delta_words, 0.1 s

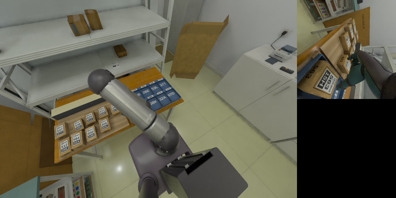R -175 759 383, -30 79 54, -88 0 -48, 64, tips 15 -7 124, 15 100 126, 7 43 72, -10 40 62, -22 39 55. Base. Camera 1618, 0 83 56, 100 0 0

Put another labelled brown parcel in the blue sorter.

R left 60 near 30 cw 1 close 1t500500500i500501500m500500502r500500502l500500502 B500500500
